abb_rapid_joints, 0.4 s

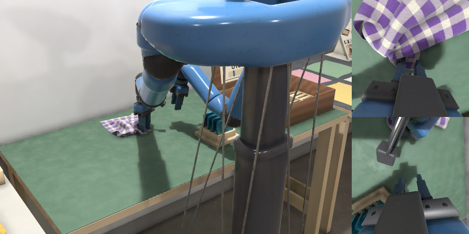R joints -6 16 109 -2 -109 -70, 557 -173 916, 28 0 -96, 93 -26 27, 34. L joints -26 47 39 -1 -88 49, 619 -40 814, -2 4 -100, 39 -92 -4, 26. Torso joints 654. Base. Camera -880 863 1678, 74 -53 -42, -59 -81 -1
T_ROB_R: MoveAbsJ [-5.9,16.2,108.6,-1.8,-108.9,-69.9], vmax, fine, tool0;
T_ROB_R: g_MoveTo 34.3;
T_ROB_L: MoveAbsJ [-25.9,47.0,38.8,-1.5,-87.7,48.9], vmax, fine, tool0;
T_ROB_L: g_MoveTo 26.0;
Set_torso [654.0];
Set_base [0.0,0.0,0.0];

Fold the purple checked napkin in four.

T_ROB_L: MoveAbsJ [-25.6,45.7,41.1,-1.5,-88.6,48.4], vmax, fine, tool0;
T_ROB_L: g_MoveTo 14.1;
Set_base [0.0,-0.1,0.0];
